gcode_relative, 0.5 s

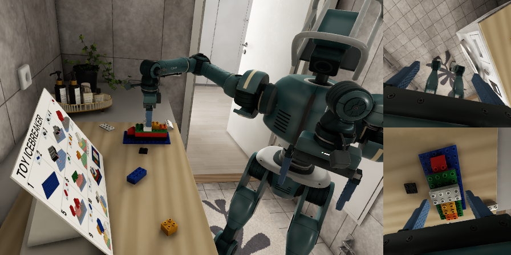R 232 -552 100, -1 0 -100, -73 -68 0, 76. L 438 79 223, 0 0 -100, 0 -100 0, 110. Base. Camera 957 57 562, -78 -43 -45, -53 84 12

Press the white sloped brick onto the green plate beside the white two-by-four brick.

T1 G91 G1 X-98.2 Y1.1 Z3.0 A2.2 B2.4 C2.2 S82.4
